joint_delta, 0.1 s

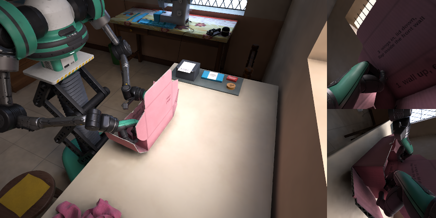R joints 5 31 -16 106 52 -49 -82, 494 -162 34, 63 -7 -77, 12 99 0, 0, tips 18 37 105, 19 51 107, 6 46 62, -10 43 56, -22 42 51. L joints 23 21 -62 89 -69 -66 100, 538 58 70, 80 13 -58, -57 -8 -81, 0, tips 35 -65 102, 21 -42 63, 5 -40 64, -10 -38 59, -22 -37 55. Torso joints 313. Base. Camera 805 -621 697, -30 69 -66, 92 40 0

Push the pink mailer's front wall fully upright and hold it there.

R502497496487503503493501t503517490i504483487m500500501r500500500l501499501 L500489497464484502528500t500500500i500500500m500500501r500500500l499500501 T499 B500500500
